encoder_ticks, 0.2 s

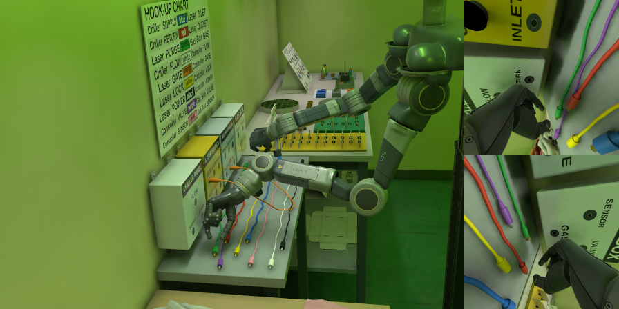R joints 46 53 -89 75 -6 -70 32, 605 -365 54, 5 -71 -70, 100 1 6, 10, tips 15 29 124, 15 64 125, 6 44 75, -10 40 66, -21 39 60. L joints 17 30 -31 71 -34 -64 6, 621 329 53, 4 71 -71, -100 0 -6, 10, tips 15 -29 124, 15 -65 125, 6 -43 74, -10 -40 66, -22 -39 59. Torso joints 647. Base. Camera 266 1499 730, 23 -91 -34, -97 -21 -8
2577,2650,1034,2902,1984,1246,2408,10,15,29,124,15,64,125,6,44,75,-10,40,66,-21,39,60,2244,2392,1697,2852,1656,1320,2122,10,15,-29,124,15,-65,125,6,-43,74,-10,-40,66,-22,-39,59,647,0,0,2048

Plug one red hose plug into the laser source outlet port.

2575,2650,1034,2899,1983,1248,2409,10,15,29,125,15,64,126,6,44,74,-10,40,66,-21,39,60,2241,2399,1700,2834,1650,1318,2136,8,15,-32,124,15,-62,125,7,-44,75,-10,-40,66,-22,-39,59,647,0,0,2048
